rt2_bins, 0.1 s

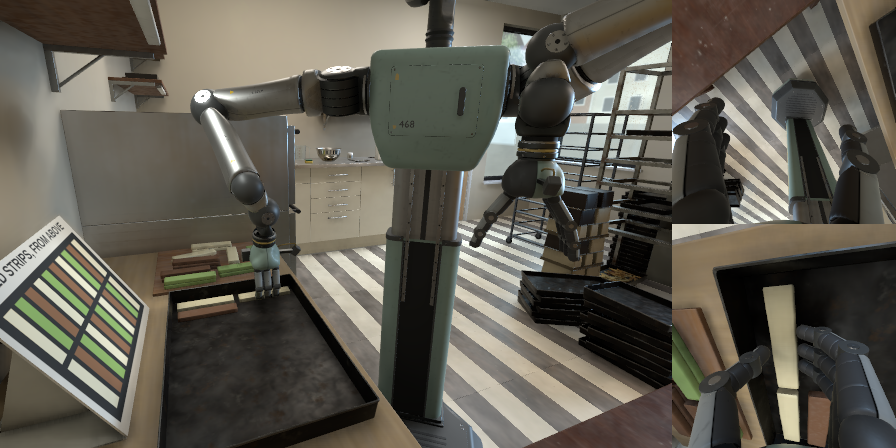R 203 -409 30, -17 -12 -98, 77 60 -21, 31, tips 0 -26 145, 23 23 147, 0 23 146, -23 23 146. L 360 174 276, 0 0 -100, 0 -100 0, 126, tips 0 76 145, 23 -74 147, 0 -74 147, -23 -74 147. Base. Camera 1014 14 472, -93 -25 -27, -27 96 2

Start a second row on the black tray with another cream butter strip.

0 127 127 135 128 128 128 168 128 126 128 128 131 128 128 130 128 128 130 128 128 128 128 128 128 128 0 128 128 128 128 128 128 128 128 128 128 128 128 128 128 128
